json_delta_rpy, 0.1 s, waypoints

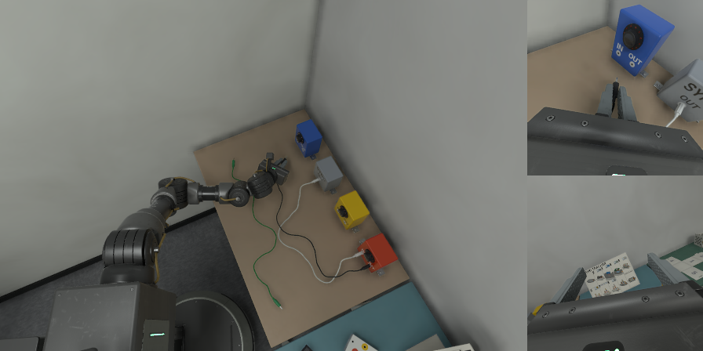R 472 -446 508, 99 13 -7, 12 -98 -13, 110. L 480 669 70, 46 70 -55, 83 -56 0, 11. Base. Camera 396 77 1200, 0 43 -90, 100 -7 -3

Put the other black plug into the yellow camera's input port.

{"right": {"position": {"x": 0.0, "y": 0.4, "z": -0.1}}, "left": {"position": {"x": 39.4, "y": -78.8, "z": 1.4}, "rotation": {"roll": 0.0, "pitch": 0.1, "yaw": -12.4}, "grip": 0.01}, "base": {"forward": -0.1, "left": 0.0, "turn_left": 0.0}}
